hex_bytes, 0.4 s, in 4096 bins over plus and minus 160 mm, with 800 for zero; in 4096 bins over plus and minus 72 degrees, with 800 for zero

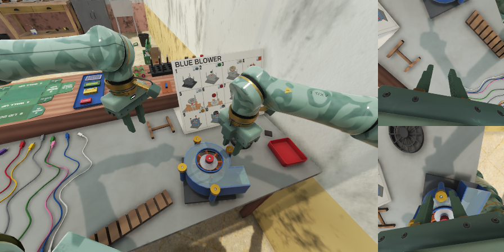R 133 379 276, 0 100 0, 52 0 -85, 34. L -160 319 318, 0 100 0, -50 0 -86, 34. Base. Head 15 46. Camera 525, 0 72 70, 100 0 0

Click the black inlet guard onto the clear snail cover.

AE16C48588008007EDAC7800800800800800800B1A800800800800800
